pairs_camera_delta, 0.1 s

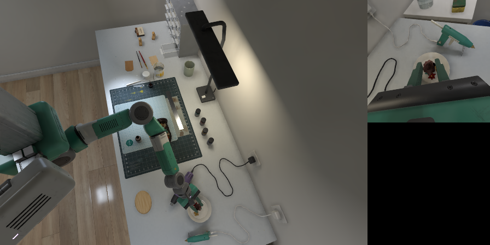R 74 436 972, 53 75 41, -67 66 -35, 32. Base. Camera 1163, 8 -41 -91

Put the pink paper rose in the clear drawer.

position x=-27 y=-32 z=-22 rotation rx=-0.3 ry=+2.0 rz=+6.2 grip=-1 | base forward=+0 left=+0 turn_left=+0.0
